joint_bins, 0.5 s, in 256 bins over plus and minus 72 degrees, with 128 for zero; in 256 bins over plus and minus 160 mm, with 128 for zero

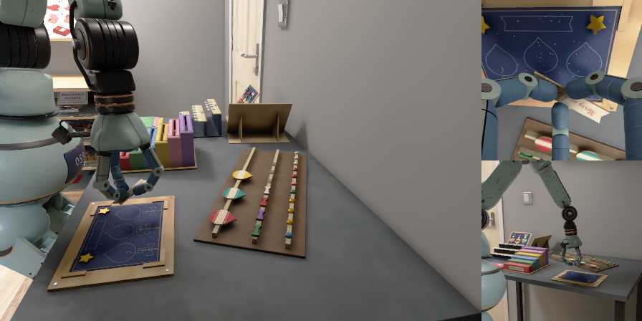R joints 51 26 120 9 23 -118, 245 -354 61, 1 -10 -99, 51 86 -8, 14, tips 0 -14 131, 13 5 132, -15 7 132. Torso joints 257. Base. Camera 349 -848 336, 18 90 -40, 98 -19 2

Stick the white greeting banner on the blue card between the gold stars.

141 134 129 129 118 66 1 128 128 128 128 128 128 128 128 128 128 128 128 128
